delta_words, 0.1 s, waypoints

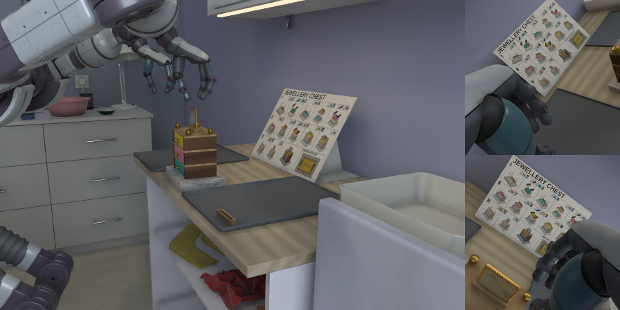R -111 106 1224, 7 100 2, 90 -7 44, 24, tips 21 36 153, 34 80 154, 9 80 154. L -273 119 1597, 6 100 -1, -100 6 8, 28, tips 22 -34 153, 34 -83 155, 9 -82 154. Base. Camera 388, 0 23 97, 100 0 0

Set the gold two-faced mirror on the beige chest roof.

R right 20 down 34 near 118 ccw 9 tipleft 1 close 1t500500500i500500500m500500500 L up 1 near 1 tipaway 0 close 1t500500500i500500500m501500500 B500499500
